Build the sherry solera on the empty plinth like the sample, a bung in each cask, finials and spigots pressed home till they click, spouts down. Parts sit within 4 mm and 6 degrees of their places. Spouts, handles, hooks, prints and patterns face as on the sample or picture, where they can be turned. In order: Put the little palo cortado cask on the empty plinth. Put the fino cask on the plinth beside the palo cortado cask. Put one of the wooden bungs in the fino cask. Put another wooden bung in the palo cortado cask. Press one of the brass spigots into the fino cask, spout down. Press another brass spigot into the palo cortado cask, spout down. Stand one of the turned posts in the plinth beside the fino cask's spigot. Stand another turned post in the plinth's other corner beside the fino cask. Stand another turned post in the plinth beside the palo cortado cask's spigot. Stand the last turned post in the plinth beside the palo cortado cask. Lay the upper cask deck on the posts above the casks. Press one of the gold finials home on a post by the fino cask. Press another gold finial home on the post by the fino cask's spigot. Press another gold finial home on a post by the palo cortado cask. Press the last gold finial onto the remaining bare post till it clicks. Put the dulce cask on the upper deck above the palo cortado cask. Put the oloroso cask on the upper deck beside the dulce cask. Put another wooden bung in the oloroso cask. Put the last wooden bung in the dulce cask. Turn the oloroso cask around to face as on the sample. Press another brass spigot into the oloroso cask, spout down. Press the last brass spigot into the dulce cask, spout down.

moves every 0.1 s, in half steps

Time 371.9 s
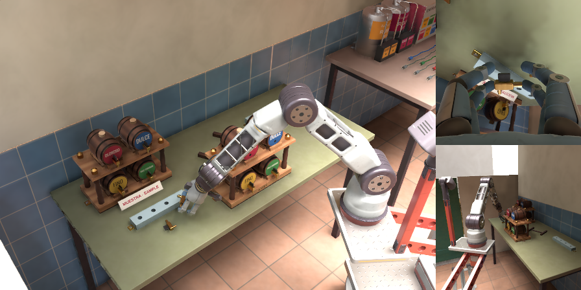C538 R474806556459586529486525404041t519471647i518528646m482531647r482468647e564684543

R493496506523466497500
R493496506523468497500r500525493
R495494506524468496500m500476493
R494496508524468496500
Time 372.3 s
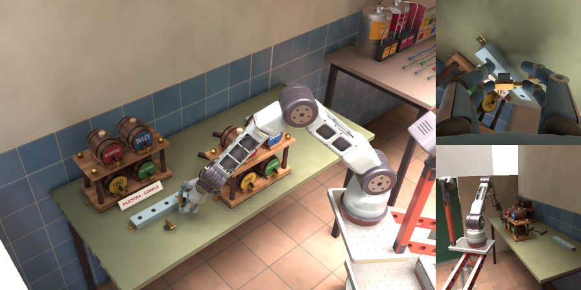C538 R472805557454582533509541409041t519471647i518528646m482531647r482469647e564684542

R494496508526468496500m500475493r500526493
R496496509526470496500
R495496506527470495500m500474493r500527492
R494496508527470495500
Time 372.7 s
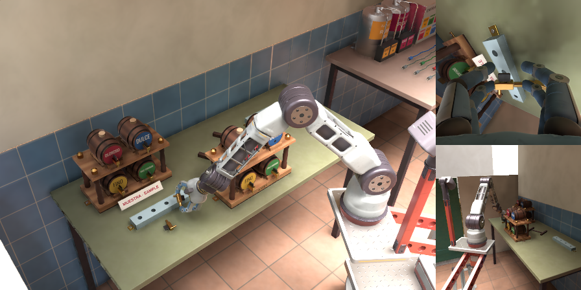C538 R471804559449578537529556422041t519471647i518528646m482531647r482469647e564684542

R494498508527470495500
R496496509527470495500m500473492r500528492
R496496509527470495500m500472492r500528491
R496496509527470493500
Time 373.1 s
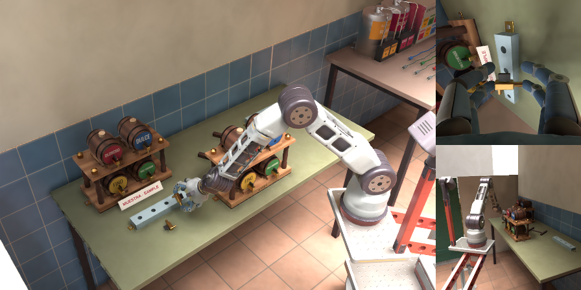C538 R470803561444573539546567442041t519471647i518528646m482532647r482469647e563684542

R496498509527472493500m500471491r500528491
R495498511529474494500r500529491
R495498511529474494500
R496498509530474492500m500470491
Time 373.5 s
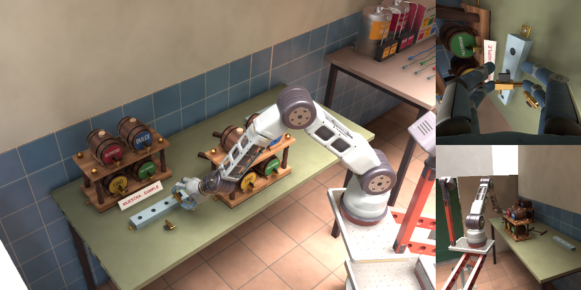C538 R469803563440568542559573466041t519471647i518528646m482532647r482469647e563685541

R498498510530474492500m500470490r500530490
R497498512530474492500m500469490
R497498512530474492500
R495498511530476492500
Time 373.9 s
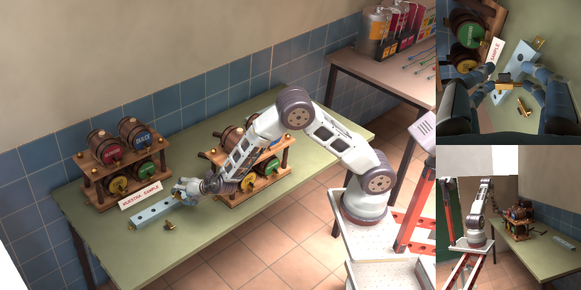C538 R468802565436562545567574493041t519471647i518528646m482532647r482469647e562686542

R497500512530476492500m500468489r500531489
R497500512533476491500
R497500512533478491500m500467489
R497500512533478491500r500532489
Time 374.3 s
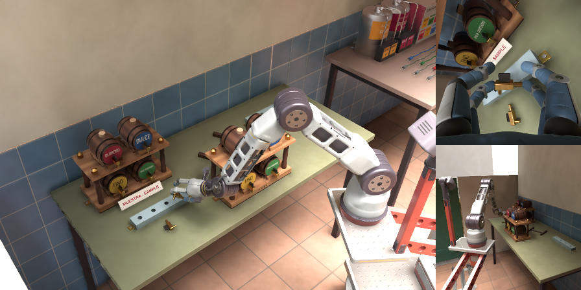C538 R467802568433556548571568520041t519471647i518528646m482531647r482469647e560688542

R498500514533478491500
R498500514533478491500m500466488
R498500514534480489500r500533488
R498502514534482489500m500465488
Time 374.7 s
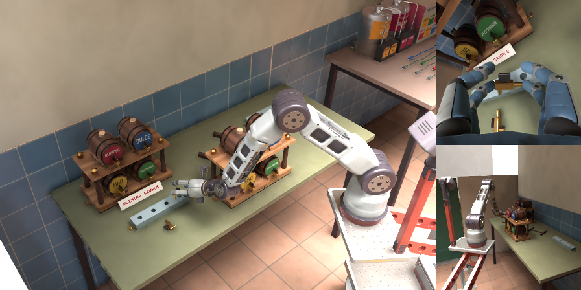C538 R466802571429550550571554545041t519471647i518528646m482531647r482469647e559689543

R498502514534482489500
R498502514534482489500m500465487
R498500514535482490500m500464487r500534488
R498502514535482490500r500534487
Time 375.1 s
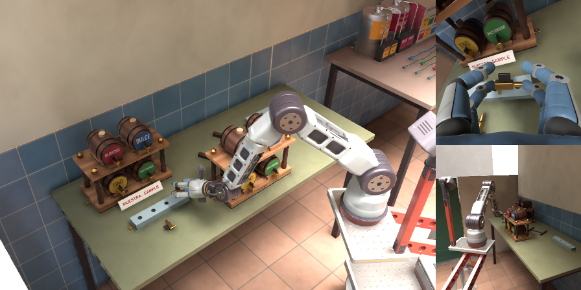C538 R466802574427544552567535565041t519471647i518528646m482531647r482469647e557692543

R499502517535482490500
R499502517534484489500m500463486r500535487
R499502517532486488500
R500504515529488489500
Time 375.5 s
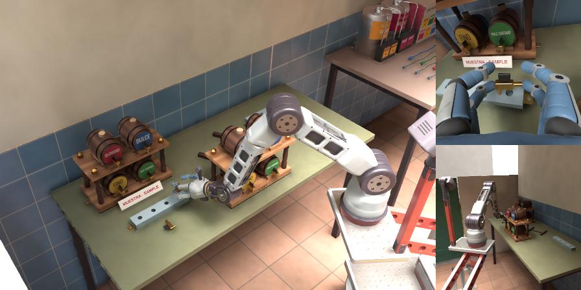C538 R465802577424538553561513578041t519471647i518528646m482531647r482469647e555694545

R500502515526490492500r500536486
R500504511520492494500m500462485
R499508508515494496500
R500516504
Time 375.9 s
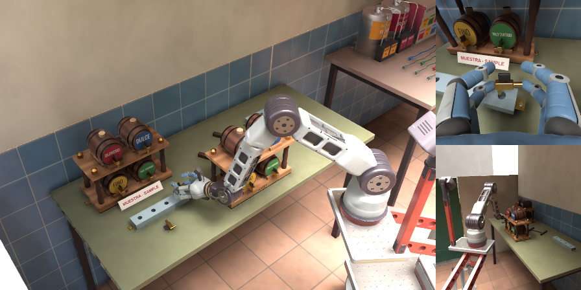C538 R465804579423534554557500582041t519471647i518528646m482531647r482469647e553697546

Rm500461485r500537486
R500504500r500537485
Rm500461484
Rr500538485
hold
R502502501502500501500
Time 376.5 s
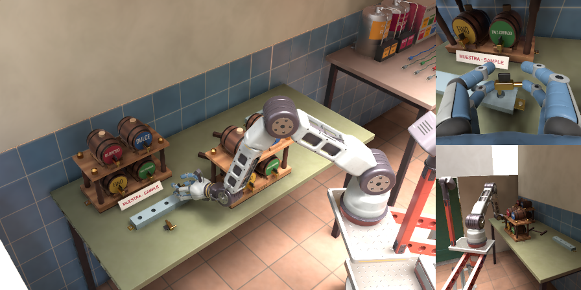C538 R465805579423534554557500582041t519471647i518528646m482531647r482469647e552698546

R503504499504502502500
R503510499
R501510498
R502512501
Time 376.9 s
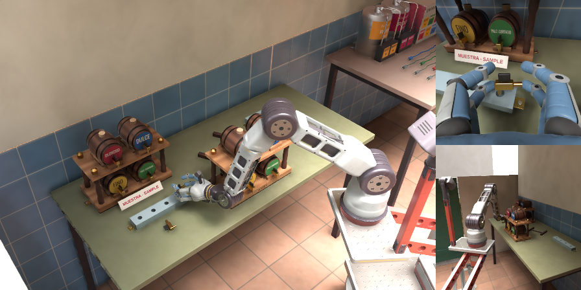C538 R466806579423532555558499581041t519471647i518528646m482531647r482469647e551700546

R500514500
R500514500
R500512500
R500506500
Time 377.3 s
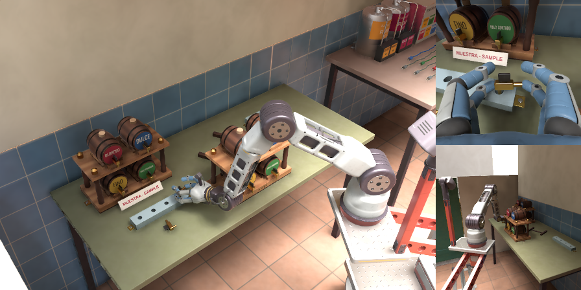C538 R466809579423532555558499581041t519471647i518528646m482531647r482469647e550702546

R500504500
hold
R500502500
hold
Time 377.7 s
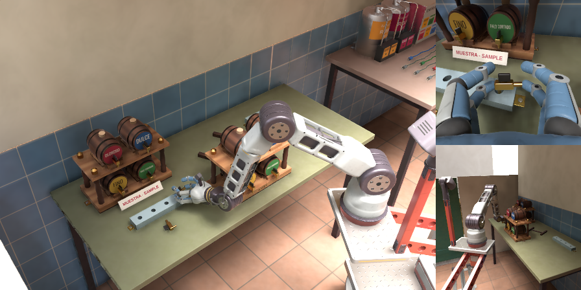C538 R466809579423532555558499581041t519471647i518528646m482531647r482469647e549702546

hold
hold
Rt500498500i500502500m500463485r500537485
Rt500494500i500506500m500466487r500533487
Rt500491500i500509500m500470488r500529488
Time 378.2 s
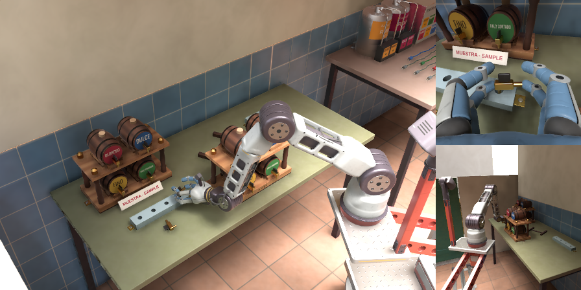C538 R466809579423532555558499581045t519469647i518530646m482531647r482469647e549702546

Rt500490500i500511500m500475490r500525490
Rt500490500i500510500m500479492r500521492
Ri500507500m500482494r500519494
Rm500484495r500517495
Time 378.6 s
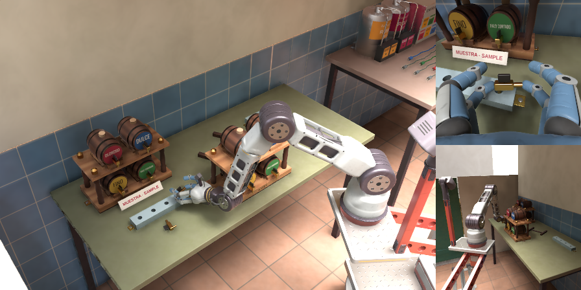C538 R466809579423532555558499581069t519457647i518542646m482531645r482468645e549702546

Rt500499500m500486496r500515496
Rm500488497r500512497
Rm500490498r500510498
Rm500492499r500508499
Rm500494499r500506499
Rm500496500r500503500
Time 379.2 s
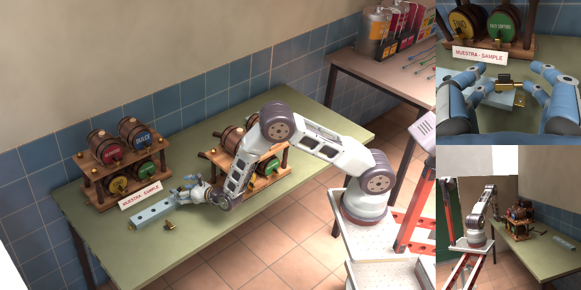C538 R466809579423532555558499581071t519456647i518543646m482532645r482468645e549702546

Rm500498500r500501500
Rm500500501r500499500
Rm500502500r500497500
Rm500504500r500496501
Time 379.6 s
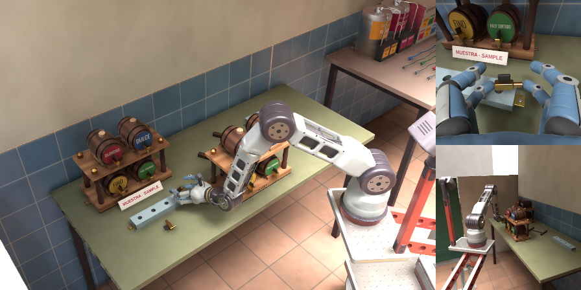C538 R466809579423532555558499581071t519456647i518543646m482534646r482466646e549702546

Rm500506500r500494501
Rm500508501r500492501
Rm500507501
Rr500496500
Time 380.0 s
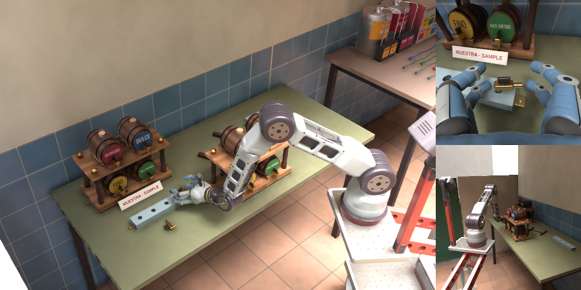C538 R466809579423532555558499581071t519456647i518543646m482542647r482458647e549702546

Rr500498500
hold
hold
R500480500t500504500i500496500m500497500r500504500
R500462500t500507500i500493500m500493500r500507500
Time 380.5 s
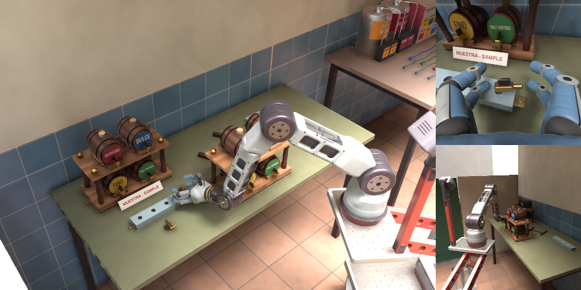C538 R466807579423532555558499581067t519458647i518542646m482542647r482459647e550701546

R503456497492502503500t500510500i500490500m500490500r500510500
R509466495484506506500t500510500i500489500m500489500r500511500
R515468491476510509500t500511500i500488500m500488500r500512500
R518468490471512511500t500511500i500488500m500488500r500512500
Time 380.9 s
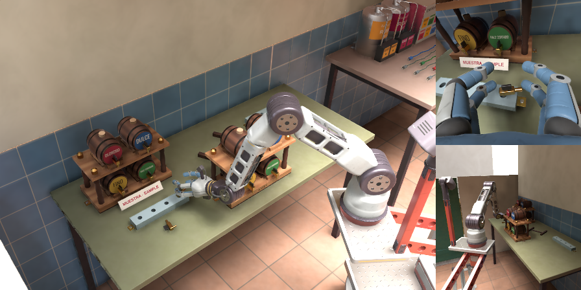C538 R468800578424535554561512578041t519471647i518529647m482529647r482472647e555694545

R518466490466514511500t500503499i500497499m500496499r500504499
R518468490464514512500t500507498i500491498m500490497r500510497
R516470490464516512500t500503500i500498500m500497500r500503500
R516472490464516512500t500501500m500498500r500502500
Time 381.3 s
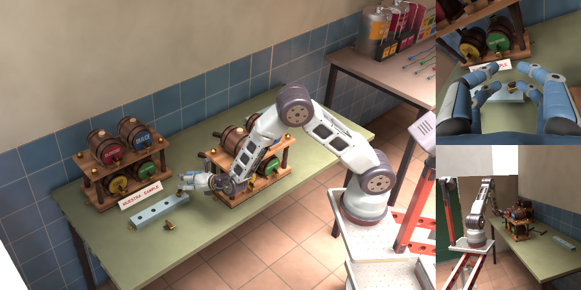C538 R471794576426542553567535565028t519478646i518522646m482521646r482479646e562686545

R516472490466518511500t500504500i500493499m500493499r500507499
R515472491466518511500t500499500i500501500m500501500r500499500
R514474493466518511500t500504499i500495499m500495499r500505499
R514474493466518511500t500499501i500503501m500503501r500496501
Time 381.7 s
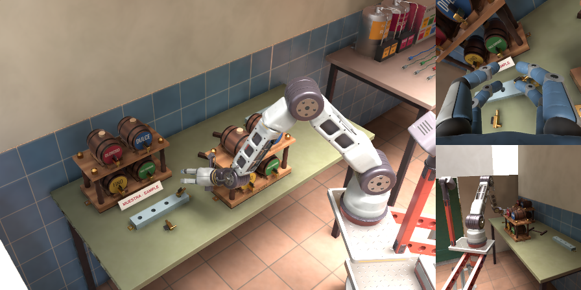C538 R475789574429548551570554546023t519480646i518519645m482518645r482482645e568679545

R514474493466520511500i500502501
R515474491465520510500
R514476493466522511500
R512476492466522511500
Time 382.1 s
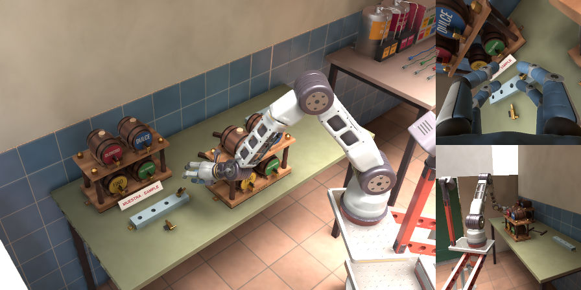C538 R478784573432555549570568521027t519478647i518522646m482521646r482479646e575674545

R510478492467522509500
R512474492467522509500
R512476492469522510500
R511478494469524510500
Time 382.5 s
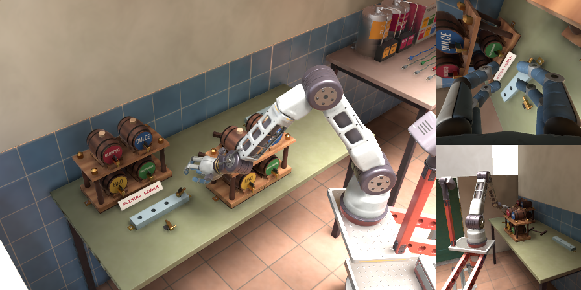C538 R480779571435560546566575494027t519478647i518522646m482521646r482478646e580670545

R511480494470524508500
R511478494468524507500
R512476492470526508500
R512478492470526508500
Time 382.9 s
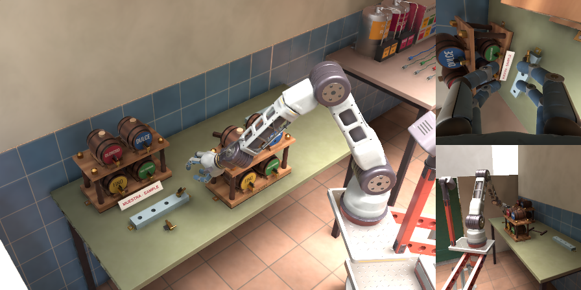C538 R483775570439566544558575467027t519478647i518522646m482521646r482478646e586667546

R510480492470526508500
R510478493470526508500
R510478493471528506500
R511478494473528507500
